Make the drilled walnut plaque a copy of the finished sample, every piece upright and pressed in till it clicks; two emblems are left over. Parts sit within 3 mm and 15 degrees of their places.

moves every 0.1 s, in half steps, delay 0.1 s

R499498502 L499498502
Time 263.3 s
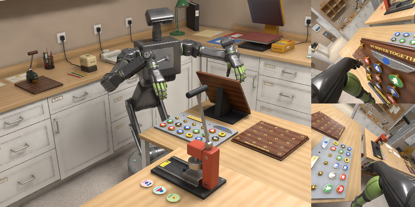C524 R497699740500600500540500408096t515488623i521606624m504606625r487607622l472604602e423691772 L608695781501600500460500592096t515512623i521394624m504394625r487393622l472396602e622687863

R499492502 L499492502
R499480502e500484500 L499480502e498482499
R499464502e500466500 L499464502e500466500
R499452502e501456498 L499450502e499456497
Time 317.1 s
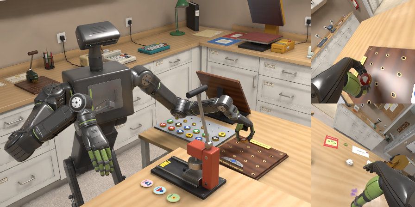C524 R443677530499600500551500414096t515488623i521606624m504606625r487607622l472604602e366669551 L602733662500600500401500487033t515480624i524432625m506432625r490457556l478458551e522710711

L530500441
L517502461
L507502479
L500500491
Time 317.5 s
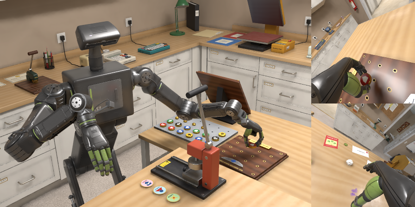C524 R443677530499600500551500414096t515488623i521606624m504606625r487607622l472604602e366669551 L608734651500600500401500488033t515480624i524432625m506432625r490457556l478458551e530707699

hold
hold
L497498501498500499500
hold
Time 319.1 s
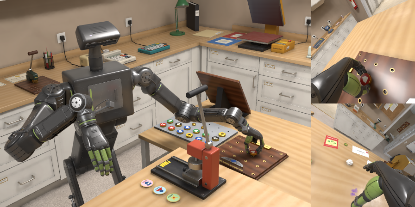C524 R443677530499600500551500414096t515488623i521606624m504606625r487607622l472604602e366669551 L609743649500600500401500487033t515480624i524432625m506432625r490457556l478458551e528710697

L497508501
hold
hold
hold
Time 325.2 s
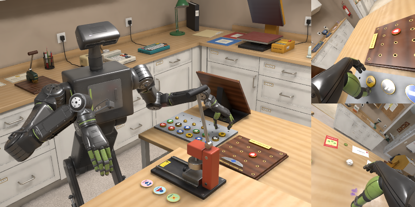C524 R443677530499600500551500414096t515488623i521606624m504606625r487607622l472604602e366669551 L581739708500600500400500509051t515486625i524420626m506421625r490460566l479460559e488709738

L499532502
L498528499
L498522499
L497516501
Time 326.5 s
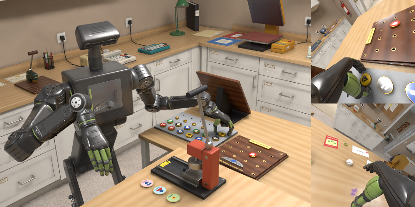C524 R443677530499600500551500414096t515488623i521606624m504606625r487607622l472604602e366669551 L581748708500600500400500509050t515486625i524421625m506421625r490460566l479460559e487711736

hold
Lt500488500i500512500m500511501
hold
L497504501t500488500i500513500m500512500
Lt500501500
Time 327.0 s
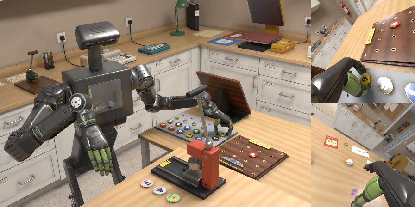C524 R443677530499600500551500414096t515488623i521606624m504606625r487607622l472604602e366669551 L581748708500600500400500509036t515480625i524430626m506428626r490460566l479460559e486712736

Lt500496499i499503499m500502499
Lt501490497i499505498m500504498r500499498l500500499
Lt501482496i499507498m500505498r500500497l500500497
L499504502r500500497
Li499508498m500506498r500500497l501500498
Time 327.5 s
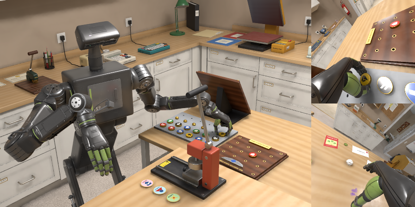C524 R443677530499600500551500414096t515488623i521606624m504606625r487607622l472604602e366669551 L581748708500600500400500509033t515480624i524432625m506431625r490460564l479460558e486712736

L499500502r500500497l501499498
L499492502r500500497l501499498
L499478502
L500464500t502484497r500500497l500500498
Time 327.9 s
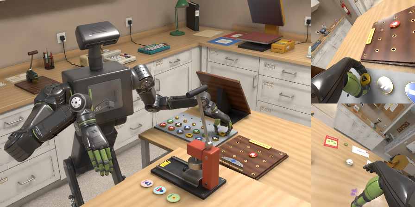C524 R443677530499600500551500414096t515488623i521606624m504606625r487607622l472604602e366669551 L581747708500600500400500509032t515479624i524432625m506432625r490460560l479459555e486711736

L503456495
L515452477r500499498l500500498
L534450455500502500500
L553460434
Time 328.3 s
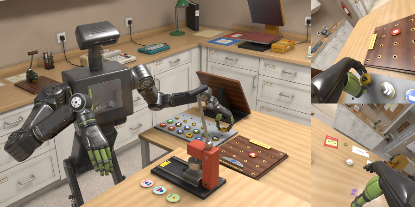C524 R443677530499600500551500414096t515488623i521606624m504606625r487607622l472604602e366669551 L584738705500600500400500509032t515479624i524432625m506432625r490459558l479459552e490710737

L566474418500502500500r499499499l500499499
L573484410500502500500
L571488409500502500500
L570492411r500499499
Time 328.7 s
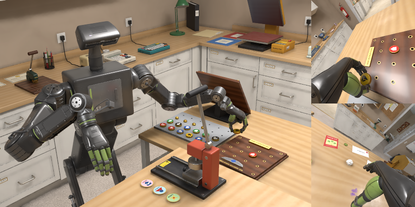C524 R443677530499600500551500414096t515488623i521606624m504606625r487607622l472604602e366669551 L599734687499600500401499511032t515479624i524432625m506431625r490458557l478459551e510707730

L570494411498502499500
L571496409
L571496409499502497500
L568498412499502497500
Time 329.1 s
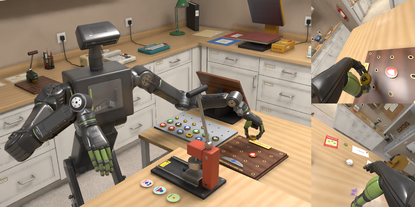C524 R443677530499600500551500414096t515488623i521606624m504606625r487607622l472604602e366669551 L615733667499600500401499512032t515479624i524432625m506431625r490458556l478458551e528701716

L564498419
L551498433499502497500
L537498445
L523500463
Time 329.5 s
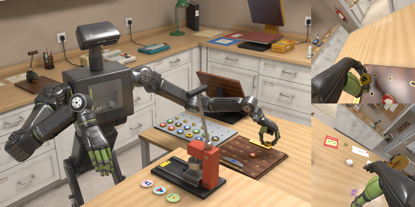C524 R443677530499600500551500414096t515488623i521606624m504606625r487607622l472604602e366669551 L628733651499600501401499513032t515479624i524432625m506431625r490458556l478458551e539696697

L512502479498502499500
hold
L497498496
hold
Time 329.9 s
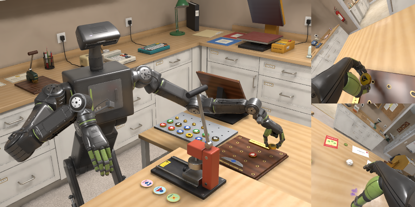C524 R443677530499600500551500414096t515488623i521606624m504606625r487607622l472604602e366669551 L631734648499600500401499513032t515479624i524432625m506431625r490458556l478458551e542694690

hold
L497496501
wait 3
L497514501500498500500
L497530501500496500500
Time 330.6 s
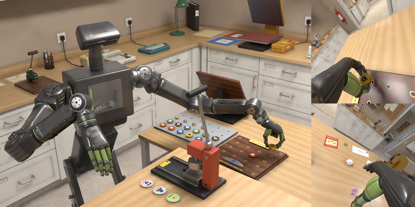C524 R443677530499600500551500414096t515488623i521606624m504606625r487607622l472604602e366669551 L631734647499600500401499514032t515479624i524432625m506431625r490458556l478458551e542694690

L497536501
L497532501
L496526503
L496520503
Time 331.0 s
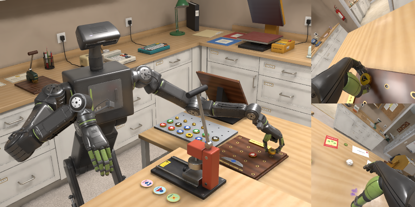C524 R443677530499600500551500414096t515488623i521606624m504606625r487607622l472604602e366669551 L631742647499600500401499512032t515479624i524432625m506431625r490458556l478458551e541696688

L497512501
L497508501
hold
hold
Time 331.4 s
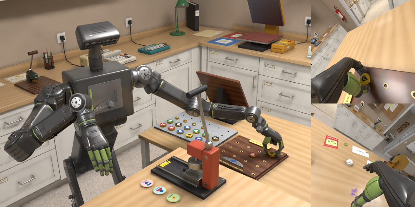C524 R443677530499600500551500414096t515488623i521606624m504606625r487607622l472604602e366669551 L631745648500600500401500512032t515479624i524432625m506432625r490458556l478458551e540696688

hold
L497498501
L497492501
L497492501
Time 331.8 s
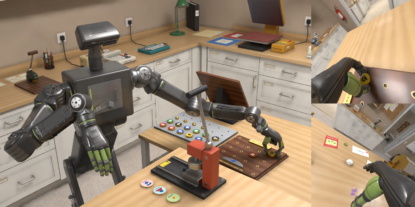C524 R443677530499600500551500414096t515488623i521606624m504606625r487607622l472604602e366669551 L631745648499600500401499512032t515479624i524432625m506432625r490458556l478458551e540696687

hold
hold
hold
hold
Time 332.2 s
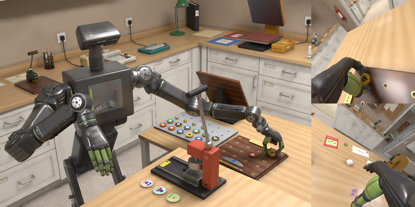C524 R443677530499600500551500414096t515488623i521606624m504606625r487607622l472604602e366669551 L631744648499600500401499512032t515479624i524432625m506432625r490458556l478458551e540696688

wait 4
L497498501
L497502501
hold
L496502500
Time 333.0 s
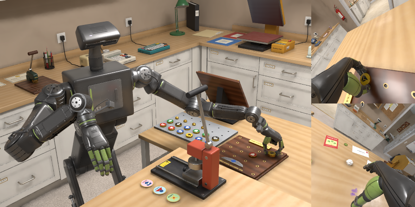C524 R443677530499600500551500414096t515488623i521606624m504606625r487607622l472604602e366669551 L631745648499600500401499512032t515479624i524432625m506432625r490458556l478458551e540696688

hold
L497502501
L497504501
hold
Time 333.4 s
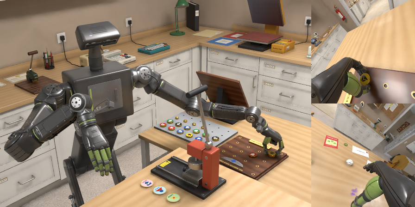C524 R443677530499600500551500414096t515488623i521606624m504606625r487607622l472604602e366669551 L631745647499600500401499512032t515479624i524432625m506432625r490458556l478458551e540696687

L496500503
L497500501
L497498501
L496496500
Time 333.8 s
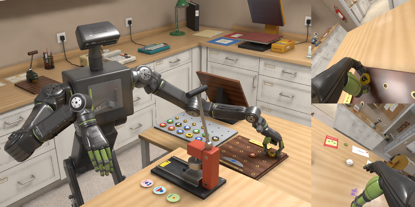C524 R443677530499600500551500414096t515488623i521606624m504606625r487607622l472604602e366669551 L631745647499600500401499512032t515479624i524432625m506432625r490458556l478458551e540696687

L496496500
L496496500
L495492502
L495494504
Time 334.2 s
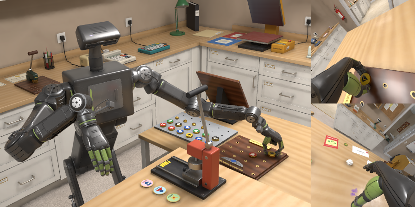C524 R443677530499600500551500414096t515488623i521606624m504606625r487607622l472604602e366669551 L631745647499600500401499512032t515479624i524432625m506432625r490458556l478458551e540697688

L496498503
L497500501
L497502501
L497502501
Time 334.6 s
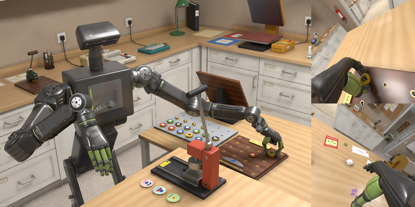C524 R443677530499600500551500414096t515488623i521606624m504606625r487607622l472604602e366669551 L631745648499600500401499512032t515479624i524432625m506432625r490458556l478458551e540697688

L497502501
L497502501t503484497i498509498m500505499r500499499
L497502501
L497504501
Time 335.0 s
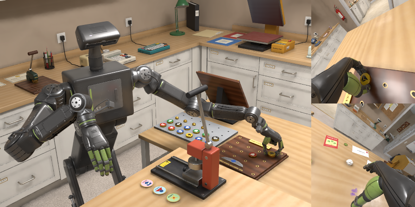C524 R443677530499600500551500414096t515488623i521606624m504606625r487607622l472604602e366669551 L631745647499600500401499512032t516479624i524432625m506432625r490458556l478458551e540697688

hold
L497498501
L497498501t500484496
L497500501
L497502501
L497502501
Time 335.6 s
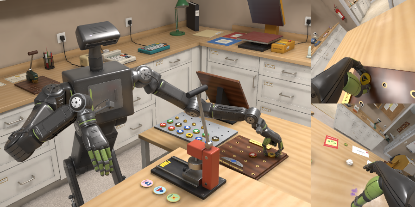C524 R443677530499600500551500414096t515488623i521606624m504606625r487607622l472604602e366669551 L631746647499600500401499512032t516479624i524431626m506431625r490457556l478458551e540697687

L497504501
hold
L496504503500498500500
hold
L497504501501500498500
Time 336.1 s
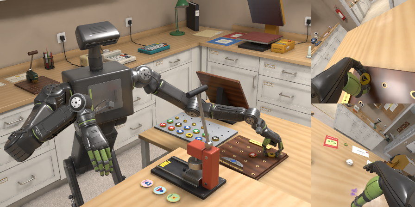C524 R443677530499600500551500414096t515488623i521606624m504606625r487607622l472604602e366669551 L631746647500600500401500511032t516479624i524431626m506431625r490457556l478458551e540697687

hold
L499498502499500502500
hold
hold
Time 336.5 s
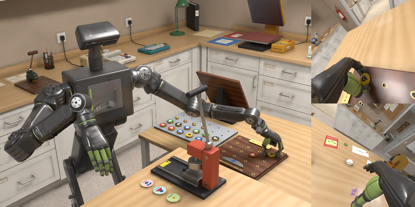C524 R443677530499600500551500414096t515488623i521606624m504606625r487607622l472604602e366669551 L631746647500600499401500511032t515479624i524432626m506431625r490457556l478458551e539697687

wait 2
Lt501490499i499506499m500503499
Lt500498500i500501500m500501500
Lt500501500i500498500m500498500
Lt500503500i500496500m500496500
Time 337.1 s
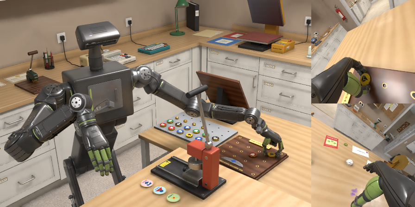C524 R443677530499600500551500414096t515488623i521606624m504606625r487607622l472604602e366669551 L631746647500600499401500511034t515480625i524431626m506431625r490457556l478458551e540697687

Lt500506500i500491500m500491500r500501501l500500501
Lt500506500m500491500r500502504l500501502
Lt500502500i500493500m500491500l501502505
Lt500499500r500501507l500501503
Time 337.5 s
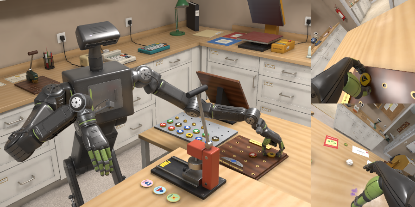C524 R443677530499600500551500414096t515488623i521606624m504606625r487607622l472604602e366669551 L631747647500600500401500511048t515486625i524423626m506423625r490459558l478459553e540697687

L497494501t500498500r500501505
L497486501r500501504l501501503
L496478500t500499500i500501500m500501501r500500502
L492478502m500503500r500500502l501501503
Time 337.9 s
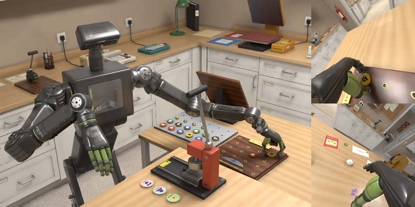C524 R443677530499600500551500414096t515488623i521606624m504606625r487607622l472604602e366669551 L631745647500600500401500511049t515484625i524421626m506419625r490460564l479461557e540697688

L485482503l500500502
L470488504501500503500i500501500
L463494505502500505500
L469500506
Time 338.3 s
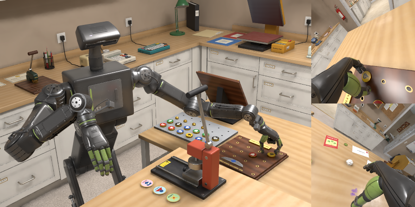C524 R443677530499600500551500414096t515488623i521606624m504606625r487607622l472604602e366669551 L627743648498600500401498511047t515484625i524422626m506422625r490460566l479461559e539698691

L479504504501500503500
L490508501
L496510500
L497514501
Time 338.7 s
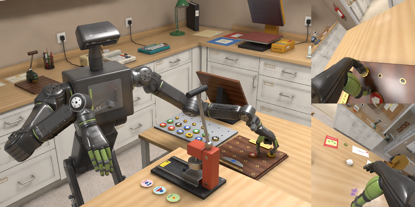C524 R443677530499600500551500414096t515488623i521606624m504606625r487607622l472604602e366669551 L623744648497600500401497511046t515484625i524423626m506422625r490460566l479461559e537700694

L496518500
L495522502
L495524502m501499501
L495524502i500498500
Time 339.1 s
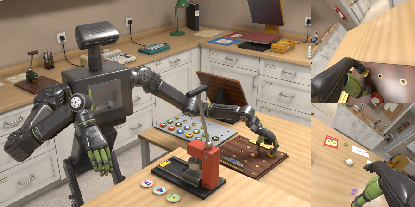C524 R443677530500600500551500414096t515488623i521606624m504606625r487607622l472604602e366669551 L624744648499600500401499511045t515484625i524424625m506424624r490460566l479461559e537700694

Lm501498502
Li500497501
Lm501497502
L493524501i500496501
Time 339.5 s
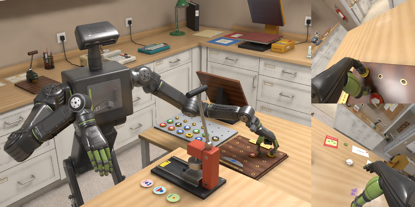C524 R443677530500600500551500414096t515488623i521606624m504606625r487607622l472604602e366669551 L624744648500600500401500511045t515484625i524424625m506424625r490460566l479461559e537700694

L495526502m501496502
L495528502i500495501
Lm501495502
Li500494501
Lm501494502
Li500493501
L495522502
L495506502m501493503
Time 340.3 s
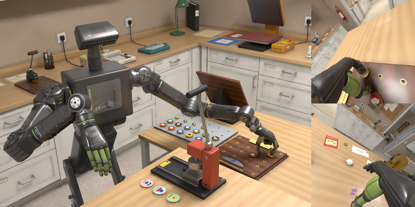C524 R442677530500600500551500414096t515488623i521606624m504606625r487607622l472604602e366669551 L624744648500600500401500511045t515484625i524424625m506424625r490460566l479461559e536701694

L497488501i500493500m501494502
L500466500
L499450502i500503500m500499500
L495448504i500505500m499503499
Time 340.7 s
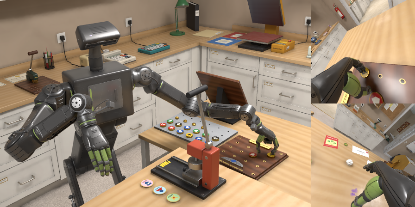C524 R443677530499600500551500414096t515488623i521606624m504606625r487607622l472604602e366669551 L623743648497600501401497511051t515484625i524418626m507419627r490460566l479461559e537699694

L495460502m499504499
L496478500m500504499
Lm500502499
hold
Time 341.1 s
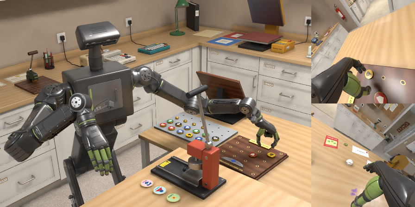C524 R443677530499600500551500414096t515488623i521606624m504606625r487607622l472604602e366669551 L623734648497600500401497511047t515484625i524422626m506422626r490460566l479461559e539697695

hold
L497496501 B502501502
B510506512
B520513525
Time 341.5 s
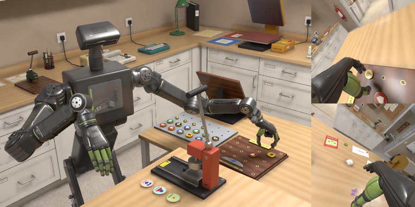C524 R443677530499600500551500414096t515488623i521606624m504606625r487607622l472604602e366669551 L623734648497600500401497511047t515484625i524422626m506423625r490460566l479461559e539697695

B526517532
B523515527
B512508513
hold
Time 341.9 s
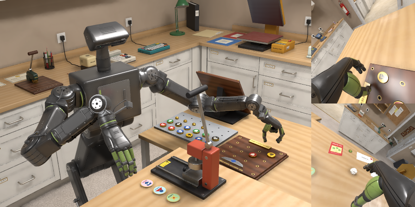C524 R466677527499600500558501419096t515488623i521606624m504606625r487607622l472604602e386669542 L635734660496600500400496503047t515484625i524422626m506423625r490460566l479461559e546697699

hold
hold
hold
hold
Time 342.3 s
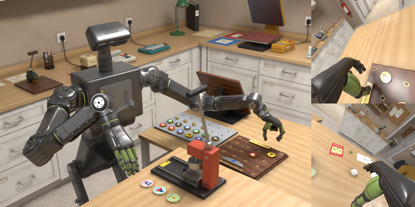C524 R464676528500600499558500419096t515488623i521606624m504606625r487607622l472604602e386669542 L634732661497600500400497502047t515484625i524422626m506423625r490460566l479461559e546697700

hold
hold
hold
hold
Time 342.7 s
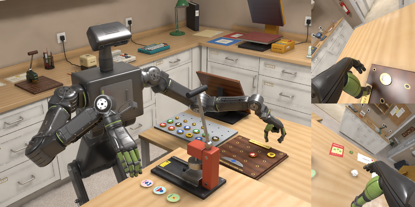C524 R467677527499600500559501419096t515488623i521606624m504606625r487607622l472604602e387669542 L636734660496600500400496502047t515484625i524422626m506423625r490460566l479461559e547697699

L479494513t500502500i500498500m500498500
R500500500 L465496526500502500500
L444496542500508500500
L425496557500516500500
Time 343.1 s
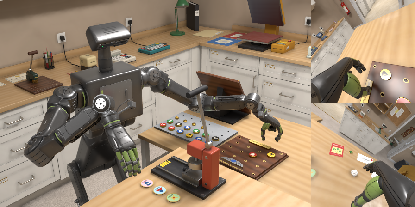C524 R466677527499600500559500419096t515488623i521606624m504606625r487607622l472604602e387669542 L631733663497600500400497503049t515485625i524421626m506421625r490460566l479461559e544699704

L406496569500524500500e422538578
L394496578498530499500e404544573
L389498584500532500500
L390498585500534500500
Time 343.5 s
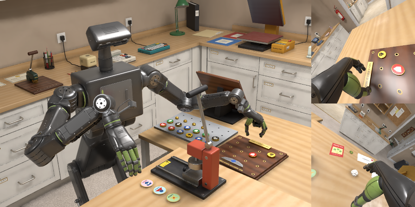C524 R466677528499600500559500419096t515488623i521606624m504606625r487607622l472604602e387669542 L613733678498600500402498519050t515486625i524420626m506421625r490460566l479461559e528706722

L391498584500534500500
L390500583500532500500
L389500584499532502500
L390498585499534502500
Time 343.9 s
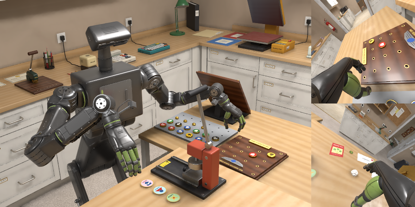C524 R466677527499600500559500419096t515488623i521606624m504606625r487607622l472604602e387669542 L592733694499600500408499540050t515486625i524420626m506421625r490460566l479461559e503708737

L391498584500534500500
L390498583500534500500
L390500583500532500500e395474512
L391500584500532500500e407494489
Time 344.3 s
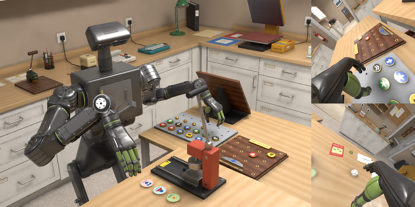C524 R466677528499600500559500419096t515488623i521606624m504606625r487607622l472604602e387669542 L568733712499600501421499561050t515486625i524420626m506421625r490460566l479461559e478703744

L391500584499534502500e418496482
L391502584497534501500e432498478
L391502584498534499500e438490484
L392504579500532500500e443474496
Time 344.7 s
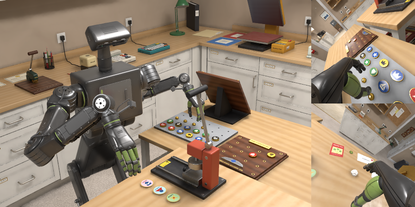C524 R466677528500600500559500419096t515488623i521606624m504606625r487607622l472604602e387669542 L542732732500600501441499581050t515486625i524420626m506421625r490460566l479461559e460702741

L394506578499532502500e449466501
L403508574499528502500
L420514561499520502500
L440516546499510502500
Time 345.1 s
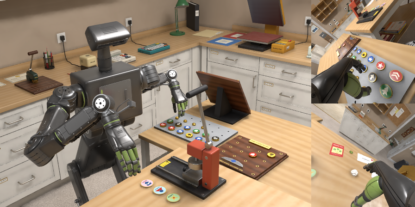C524 R465677528500600500559500419096t515488623i521606624m504606625r487607622l472604602e387669542 L519733749500600501461500592050t515486625i524420626m506421625r490460566l479461559e448696741

L465518526500504500500e489502491
L486520508e501516489
Le504514493
hold
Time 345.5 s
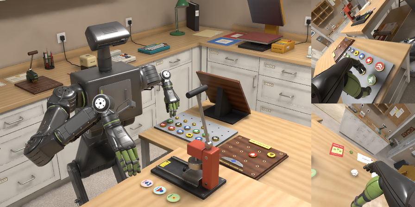C524 R465677528500600500559500419096t515488623i521606624m504606625r487607622l472604602e387669542 L510737756501600500466500594050t515486625i524420626m506421625r490460566l479461559e445695739

hold
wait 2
L501500498
L503502499
hold
